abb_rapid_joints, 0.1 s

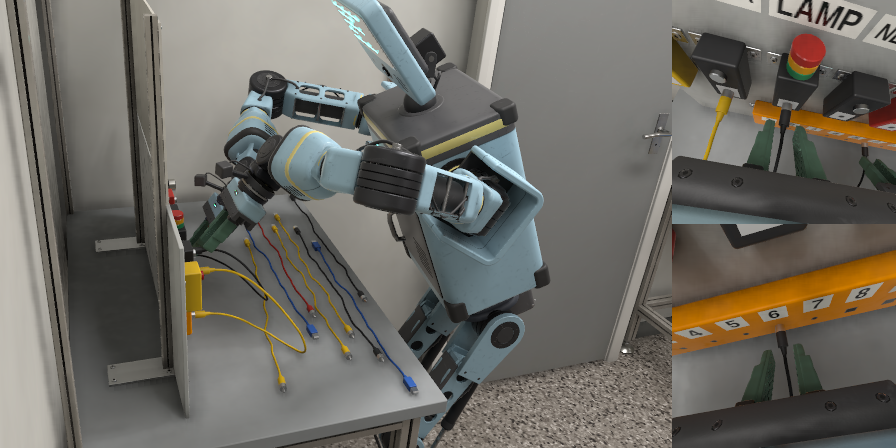R joints 122 20 -112 105 -128 65 -87, 574 -47 104, 63 7 -77, 11 -99 0, 24. L joints 144 38 -115 118 -113 71 -88, 552 171 232, 65 6 -76, 11 -99 1, 24. Torso joints 442. Base. Camera 623 1333 848, -24 -87 -44, -97 23 7
T_ROB_R: MoveAbsJ [122.2,20.5,-112.3,104.9,-128.3,65.4,-87.5], vmax, fine, tool0;
T_ROB_R: g_MoveTo 24.1;
T_ROB_L: MoveAbsJ [143.5,37.7,-115.1,118.0,-112.8,70.9,-88.4], vmax, fine, tool0;
T_ROB_L: g_MoveTo 23.5;
Set_torso [441.7];
Set_base [0.0,0.0,0.0];

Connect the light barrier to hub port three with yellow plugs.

T_ROB_R: MoveAbsJ [124.4,22.0,-111.1,113.0,-127.9,71.1,-82.3], vmax, fine, tool0;
T_ROB_L: MoveAbsJ [145.5,38.5,-113.8,123.0,-111.5,74.3,-84.7], vmax, fine, tool0;
Set_base [0.2,0.0,0.0];
